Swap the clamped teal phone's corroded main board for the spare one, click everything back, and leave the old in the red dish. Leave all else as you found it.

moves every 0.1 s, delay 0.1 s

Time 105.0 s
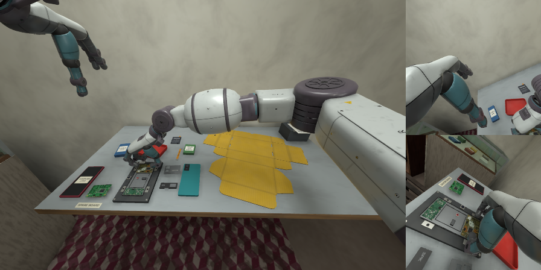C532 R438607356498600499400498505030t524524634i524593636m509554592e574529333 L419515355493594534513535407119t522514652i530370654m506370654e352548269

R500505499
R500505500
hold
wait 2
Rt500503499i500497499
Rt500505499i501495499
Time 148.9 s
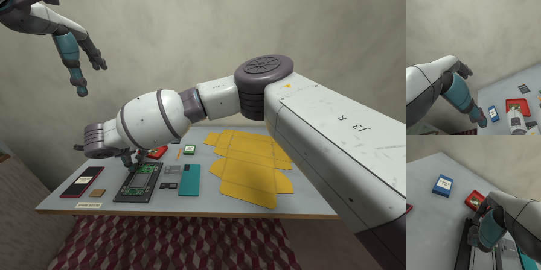C532 R429608362501600506516494599005t524540633i526577636m509554593e535519331 L419515355493594534513535407119t522514652i530370654m506370654e351548269

R503499504
R503500500
R503500499
hold
R502500500
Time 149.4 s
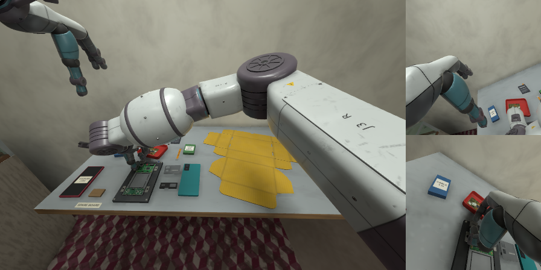C532 R431608364500600506516494599005t524540633i526577636m509554593e536518331 L419515355493594534513535407119t522514652i530370654m506370654e351548269

hold
R500500500
R498498500
R497496500
R499493499
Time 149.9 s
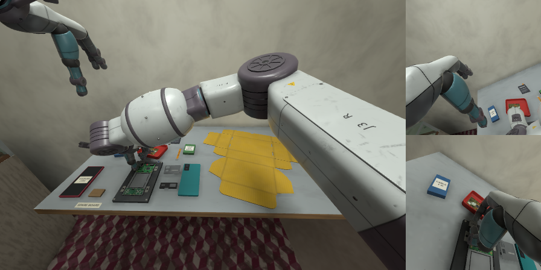C532 R431608364500600506516494599005t524540633i526577636m509554593e536518331 L419515355493594534513535407119t522514652i530370654m506370654e351548269

R502492498
R506490496
R510490493500499500500
R514492490e513488499
R515496489e512489499
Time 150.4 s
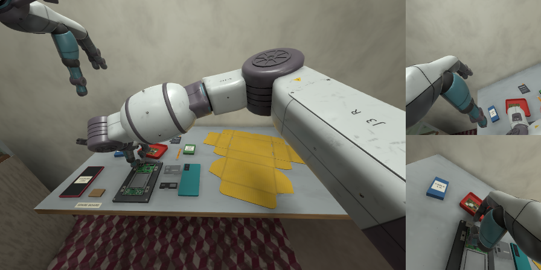C532 R433603362500600506515494599005t524540633i526577636m509554593e539516331 L419515355493594534513535407119t522514652i530370654m506370654e352548269

R510498493e510495500
R504499497
hold
hold
hold
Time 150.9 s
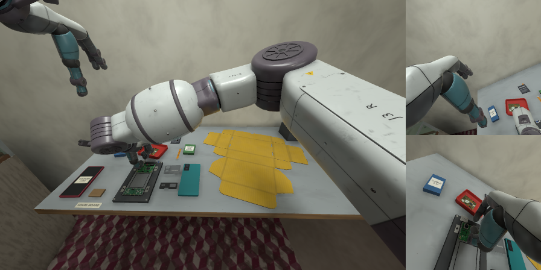C532 R437602359500600506515494599005t524540633i526577636m509554593e543513331 L419515355493594534513535407119t522514652i530370654m506370654e351548269

hold
R498500504500497500500t500496500i500503500
R496501508500494499500t500494500i499506500
R497501508500489499500
R498500505500484500500
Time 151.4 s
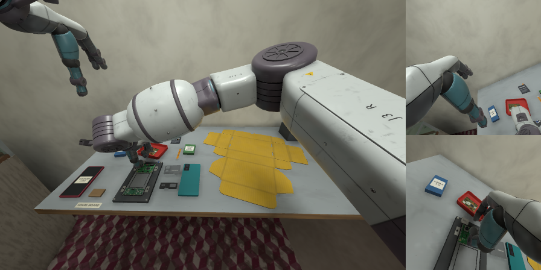C532 R436603361501600506509494599011t524536633i526581636m509554593e543513331 L419515355493594534513535407119t522514652i530370654m506370654e351548269

R499499504500481501500e521498501
R499500503500481501500
R499500504500481501500
R498500504500481500500
R499500504500481500500e520503501
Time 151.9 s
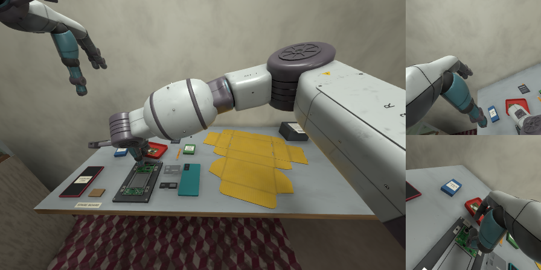C532 R435602363499600506476494597014t524534633i526583636m509554593e552513331 L419514355493594534513535407119t522514652i530370654m506370654e352548269

R499500503500481501500e519500500
R499500504500481501500
R499501504500481501500
R499501504499481500500
R499501504499481500500
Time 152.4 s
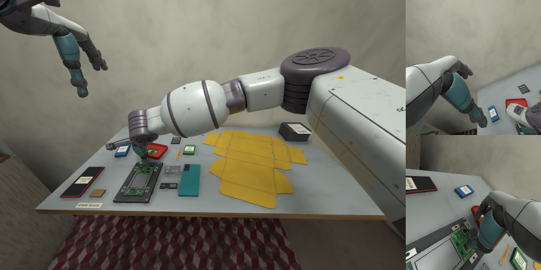C532 R434603365497600506445494583014t524534633i526583636m509554593e561515332 L419516355493594534513535407119t522514652i530370654m506370654e351548269

R498500504499481500500e511501500 Le499500500
R499500504500481501500e509499499
R499500504500481501500
R499500504499482500500
R498500504499482500500
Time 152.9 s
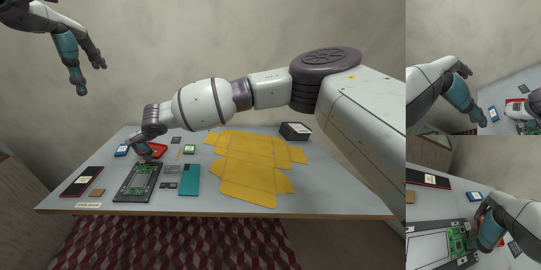C532 R433602367496600504420494559014t524534633i526583636m509554593e566515331 L419514355493594534513535407119t522514652i530370654m506370654e351547268

R498500504500481500500
R499500504500481501500
R499500505499481500500e503519503
R499501505499481500500e500525504
R497501504500481500500e498528504
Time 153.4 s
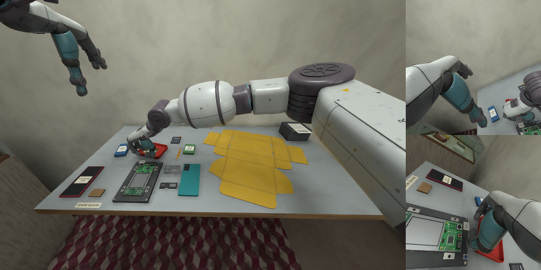C532 R432602369495600502405495529014t524534633i526583636m509554593e568522332 L419515355492594534513535407119t522514652i530370654m506370654e351548268

R497502506500484500500e495529504
R496500508500487500500e492523503
R497500506500492500500e495513501
Re498503500
hold
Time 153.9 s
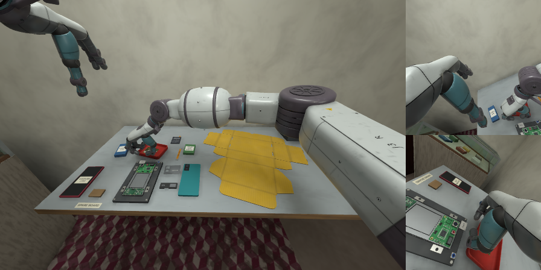C532 R431603371495600500400495507014t524534633i526583636m509554593e565534334 L419515355493594534513535407119t522514652i530370654m506370654e351548268

R500500500
R500501500
R499505495
R499508489
R499511487
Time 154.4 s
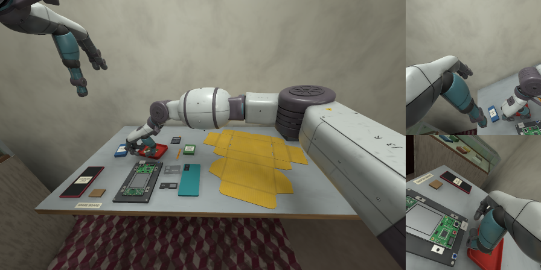C532 R431604370495600501400495507014t524534633i526583636m509554593e565534334 L419515355493594534513535407119t522514652i530370654m506370654e351548268

R500511489500501500500
R500511493
R500510496
R500508499e500501500
R500506500
